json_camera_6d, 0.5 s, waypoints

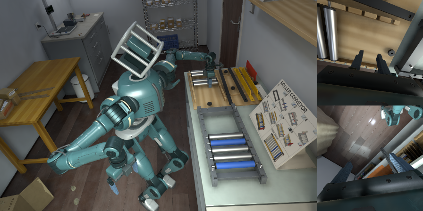R -136 312 891, 12 79 61, 60 -55 59, 110. L 367 -154 1537, 11 79 60, -2 61 -79, 39. Base. Camera 972, -12 -79 -61
{"right": {"position": [-0.136, 0.312, 0.891], "rotation": [-0.795, -0.291, 0.532, 0.595, -0.545, 0.590], "gripper": 0.110}, "left": {"position": [0.367, -0.154, 1.537], "rotation": [0.993, -0.081, -0.083, -0.017, 0.607, -0.794], "gripper": 0.039}, "base": [0.000, 0.000, 0.000]}

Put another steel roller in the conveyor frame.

{"right": {"position": [-0.136, 0.312, 0.892], "rotation": [-0.795, -0.291, 0.532, 0.595, -0.545, 0.591], "gripper": 0.110}, "left": {"position": [0.365, -0.228, 1.644], "rotation": [0.993, -0.089, -0.080, -0.009, 0.608, -0.794], "gripper": 0.039}, "base": [0.000, 0.000, 0.000]}
